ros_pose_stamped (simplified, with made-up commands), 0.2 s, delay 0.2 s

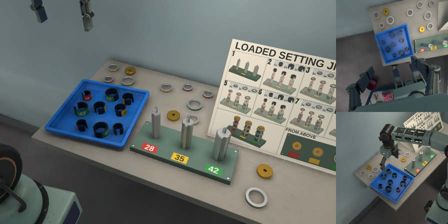R 439 50 337, 0 0 -100, -9 -100 0, 120. Base. Camera -133 -333 653, 70 14 -70, 22 -98 2
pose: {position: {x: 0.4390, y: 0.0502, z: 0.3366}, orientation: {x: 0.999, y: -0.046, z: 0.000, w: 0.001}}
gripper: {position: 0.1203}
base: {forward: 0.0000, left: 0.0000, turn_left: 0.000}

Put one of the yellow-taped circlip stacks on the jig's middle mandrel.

pose: {position: {x: 0.4700, y: 0.0263, z: 0.2628}, orientation: {x: 0.986, y: -0.167, z: 0.003, w: 0.000}}
gripper: {position: 0.0520}
base: {forward: 0.0001, left: 0.0000, turn_left: 0.000}
